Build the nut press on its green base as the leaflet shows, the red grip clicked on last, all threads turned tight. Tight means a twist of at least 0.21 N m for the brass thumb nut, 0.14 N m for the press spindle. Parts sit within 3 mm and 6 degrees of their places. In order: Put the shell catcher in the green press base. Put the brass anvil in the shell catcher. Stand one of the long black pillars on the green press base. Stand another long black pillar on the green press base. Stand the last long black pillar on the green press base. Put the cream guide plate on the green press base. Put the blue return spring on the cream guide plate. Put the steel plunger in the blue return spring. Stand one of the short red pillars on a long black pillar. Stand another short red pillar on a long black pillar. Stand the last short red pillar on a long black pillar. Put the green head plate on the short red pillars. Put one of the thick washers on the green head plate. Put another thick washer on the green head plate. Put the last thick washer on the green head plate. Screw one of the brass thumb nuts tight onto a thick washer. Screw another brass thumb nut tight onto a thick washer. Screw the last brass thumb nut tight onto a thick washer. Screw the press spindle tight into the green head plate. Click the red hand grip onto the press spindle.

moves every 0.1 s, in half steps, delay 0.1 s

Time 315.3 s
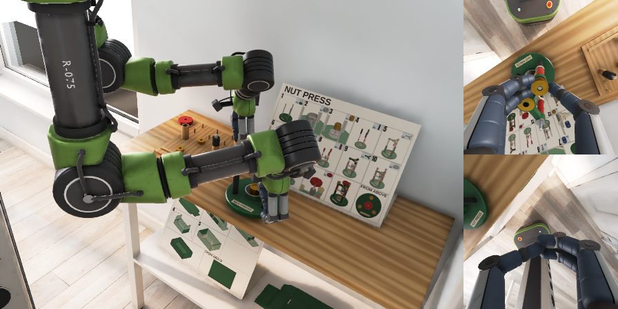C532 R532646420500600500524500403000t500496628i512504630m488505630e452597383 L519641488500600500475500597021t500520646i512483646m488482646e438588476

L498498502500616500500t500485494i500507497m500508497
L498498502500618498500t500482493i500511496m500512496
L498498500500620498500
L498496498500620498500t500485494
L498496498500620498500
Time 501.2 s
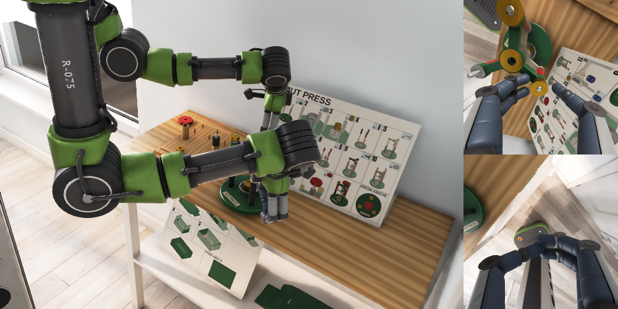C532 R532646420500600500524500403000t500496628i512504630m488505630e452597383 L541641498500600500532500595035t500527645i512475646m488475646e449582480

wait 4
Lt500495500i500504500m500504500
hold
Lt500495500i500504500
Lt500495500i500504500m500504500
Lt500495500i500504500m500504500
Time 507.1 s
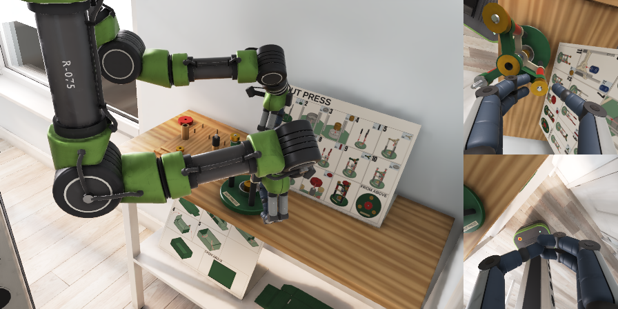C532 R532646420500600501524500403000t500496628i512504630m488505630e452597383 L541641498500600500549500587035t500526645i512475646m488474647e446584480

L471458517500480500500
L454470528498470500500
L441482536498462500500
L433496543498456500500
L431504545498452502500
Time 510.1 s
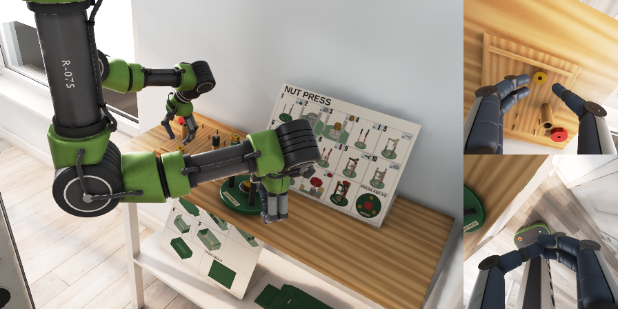C532 R532646420500600500524500403000t500496628i512504630m488505630e452597383 L473674543500600499407500537035t500526645i512475646m488474647e420594492

L498500498
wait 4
L500498500
hold
hold
hold
L498512500
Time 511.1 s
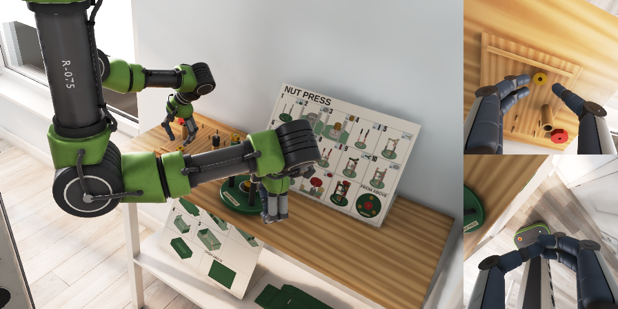C532 R532646420500600500524500403000t500496628i512504630m488505630e452597383 L474675543500600500407500537035t500526645i512475646m488474647e420593493

L498524500
L498536500
L498540500
L498536500
L498528500
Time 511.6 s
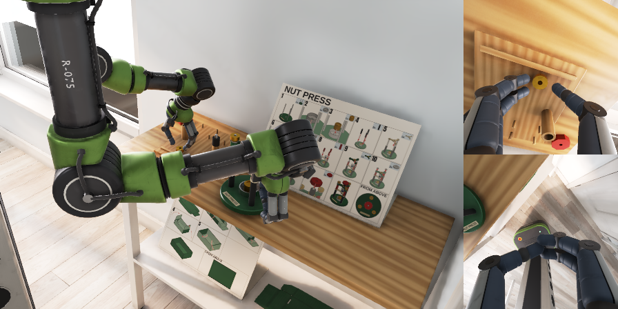C532 R532646420500600500524500403000t500496628i512504630m488505630e452597383 L474680543500600500407500537035t500526645i512475646m488474647e422593494

hold
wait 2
L498500498
hold
hold
Lt500496501i500504501m500505500
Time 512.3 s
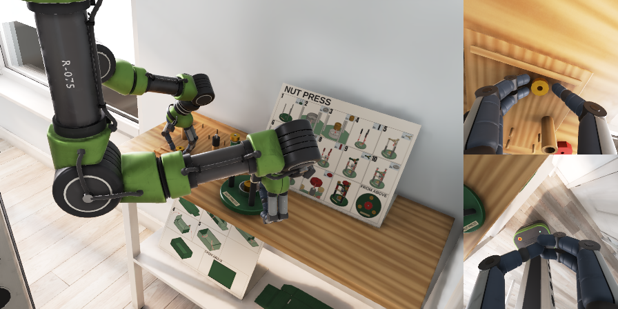C532 R532646420500600500524500403000t500496628i512504630m488505630e452597383 L474684543500600500407500537035t500526645i512475646m488474647e423592495

hold
Lt500496500i500505500m500505500
Lt500494500i500506500m500505500
Lt500494500i500506500m500505500
Lt500495500i500506500m500505500
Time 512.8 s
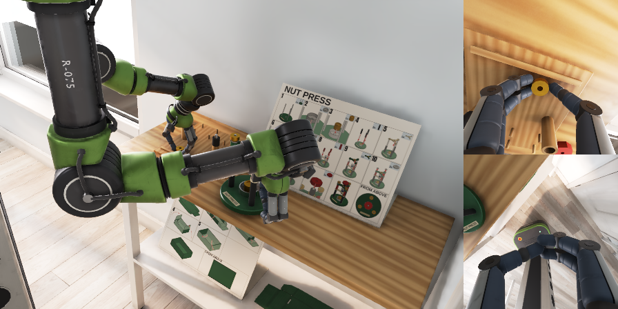C532 R532646420500600500524500403000t500496628i512504630m488505630e452597383 L474684543500600500407500537022t500520646i512481647m488481647e423592495

Lt500499500i500501500m500501500
Lt500493497i500506498m500505498
Lt500487494i500510496m500510496
Lt500483493i500513495m500513495
L498494500i500513495
L498478500i500514495m500513495
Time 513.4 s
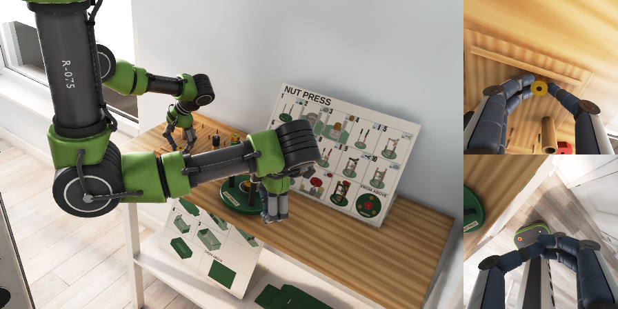C532 R532646420500600500524500403000t500496628i512504630m488505630e452597383 L474684543500600500407500537018t500518645i512482647m488482647e423592495

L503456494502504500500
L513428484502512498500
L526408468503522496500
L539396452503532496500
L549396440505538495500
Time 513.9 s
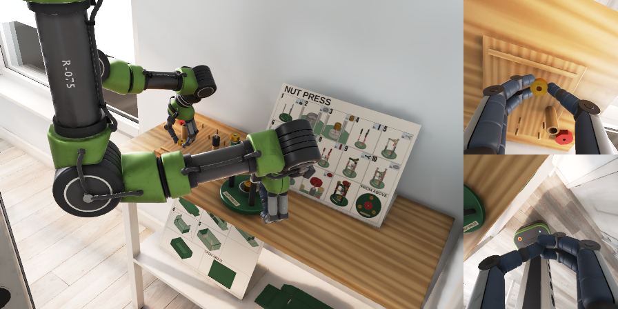C532 R532646420500600500524500403000t500496628i512504630m488505630e452597383 L476674541501600501409501542018t500518645i512482647m488483646e419594491

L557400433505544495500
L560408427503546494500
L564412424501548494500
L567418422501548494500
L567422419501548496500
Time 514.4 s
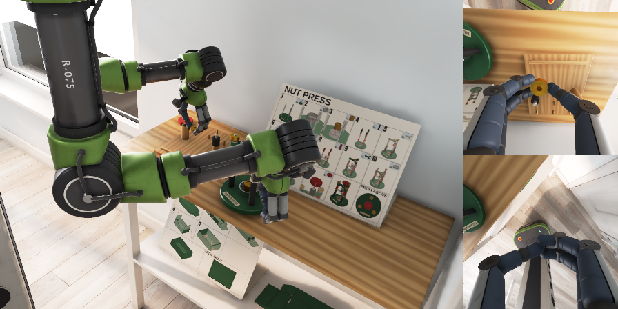C532 R532646420500600500524500403000t500496628i512504630m488505630e452597383 L489652526506600503428502570014t500516644i512484646m488484646e417595485

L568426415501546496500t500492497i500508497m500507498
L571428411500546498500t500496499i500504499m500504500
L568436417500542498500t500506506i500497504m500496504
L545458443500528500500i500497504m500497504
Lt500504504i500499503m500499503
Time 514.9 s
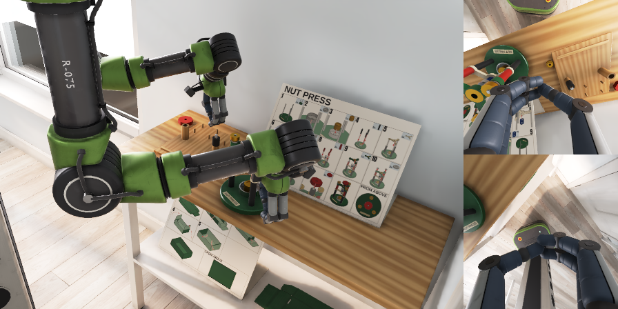C532 R532646420500600500524500403000t500496628i512504630m488505630e452597383 L502639510508600501452502588000t500505641i512494644m488494644e421594482

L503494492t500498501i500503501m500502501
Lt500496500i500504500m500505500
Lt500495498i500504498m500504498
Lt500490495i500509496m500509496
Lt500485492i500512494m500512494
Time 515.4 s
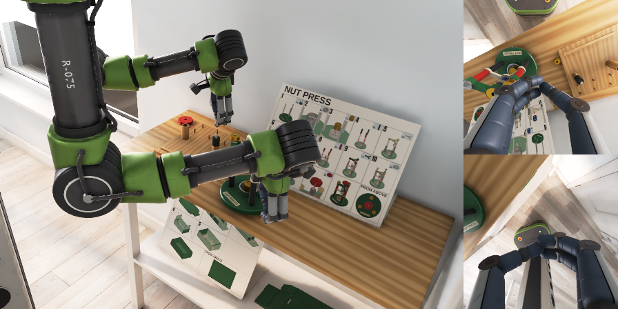C532 R532646420500600500524500403000t500496628i512504630m488505630e452597383 L505636507508600501458502591000t500506645i512495646m488495646e423594481

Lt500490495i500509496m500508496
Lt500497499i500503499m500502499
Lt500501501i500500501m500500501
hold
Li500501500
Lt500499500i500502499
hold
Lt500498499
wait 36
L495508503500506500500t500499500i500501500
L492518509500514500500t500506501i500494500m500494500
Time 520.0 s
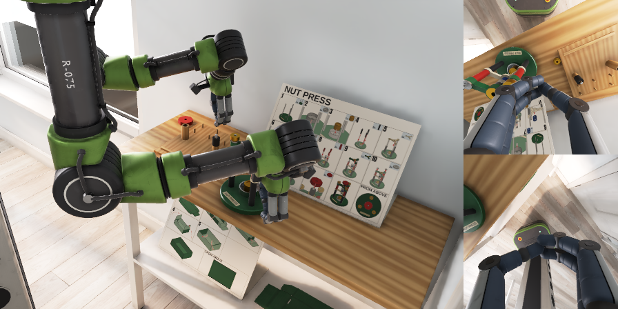C532 R532646420500600500524500403000t500496628i512504630m488505630e452597383 L505636507508600501457503590000t500505644i512496646m488496646e423594481

L489536516500524500500t500515501i500485500m500485500
L488548522500530500500t500519501i500483500m500482500
L485560526500538502500i500485500m500485500
L487566528500542502500
L487570528500544502500
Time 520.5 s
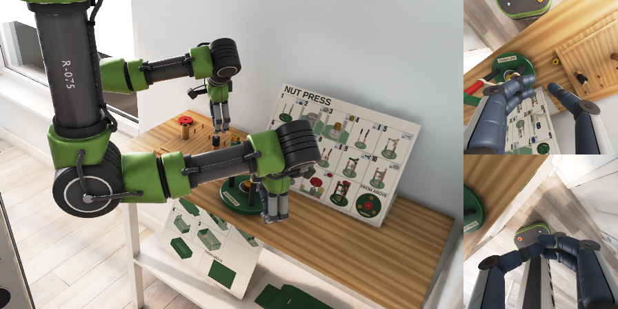C532 R532646420500600500524500403000t500496628i512504630m488505630e452597383 L504645511507600499476502597026t500523646i512480646m488479646e418595482

L489574528500544502500
L491574527502544502500
L493576527501544504500
L495578528503544505500
L495576526504544503500
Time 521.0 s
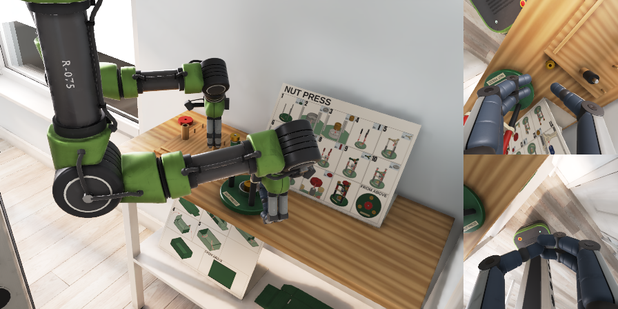C532 R532646420500600500524500403000t500496628i512504630m488505630e452597383 L502659516504600497504502600031t500524646i512477646m488476646e415595482

L496570524504540503500
L496560520504534503500
L497546516504526501500
L498532512504518501500
hold
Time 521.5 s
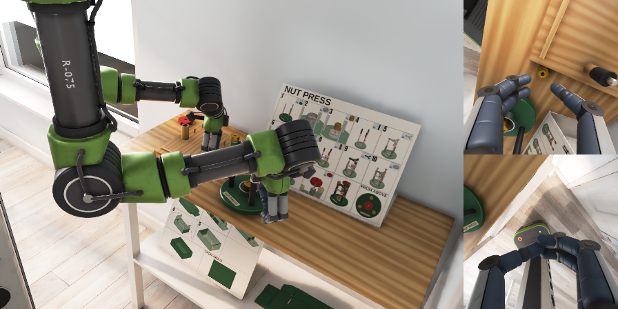C532 R532646420500600500524500403000t500496628i512504630m488505630e452597383 L502674521500600499532501595031t500524646i512477646m488476646e415595483

L498506502
L498500500500502500500
hold
hold
hold
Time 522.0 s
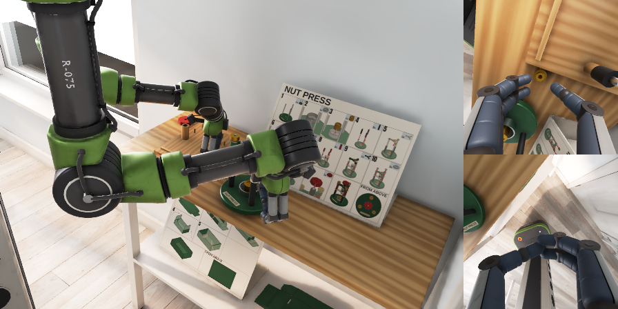C532 R532646420500600500524500403000t500496628i512504630m488505630e452597383 L501675522500600500535500594031t500524646i512477646m488476646e415595483

L498514500
L498528500500502498500
L498538500
L498538500
L498534500500502500500
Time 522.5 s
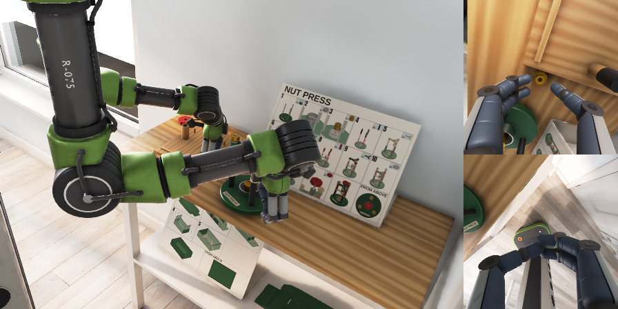C532 R532646420500600500524500403000t500496628i512504630m488505630e452597383 L502680522500600500536500593031t500524646i512477646m488476646e416595484

L498530500
L498526500
L498524500
L498516498
L498508500
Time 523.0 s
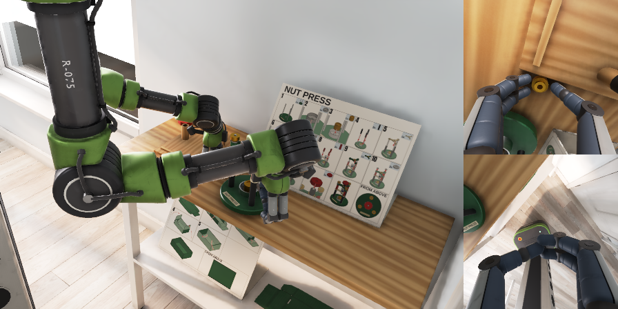C532 R532646420500600500524500403000t500496628i512504630m488505630e452597383 L502686522500600500537500593031t500524646i512477646m488476646e419595484

hold
hold
Lt500499500
Lt500495500i500504500m500504500
hold
L498504498t500495500i500504500m500504500
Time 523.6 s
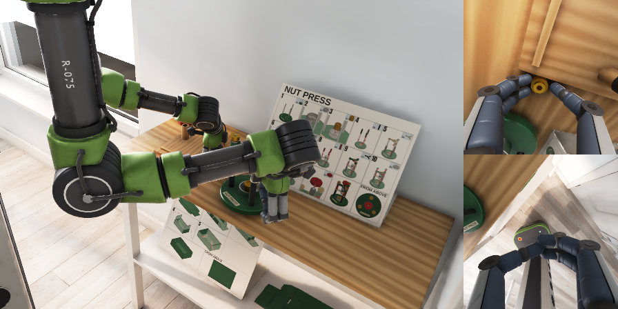C532 R532646420500600500524500403000t500496628i512504630m488505630e452597383 L502686522500600500537499593027t500522646i512478646m488478646e419594484

Lt500495500i500504500m500504500
L496504497t500495500i500504500m500504500
Lt500499500i500499500m500504500
Li500499500m500504500
Lt500496498i500503499m500501499
